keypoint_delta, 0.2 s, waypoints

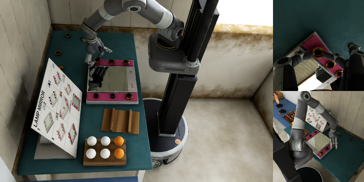R -147 1027 1203, 13 98 17, 56 -21 80, 32, tips 0 -29 158, 30 101 174, 0 27 160, -30 108 170. Base. Camera 1923, 8 73 68, 99 -11 0

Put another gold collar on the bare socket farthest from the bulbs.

R506500508500497501484508478t500503499i500500500m500494498r500500500 B500500500
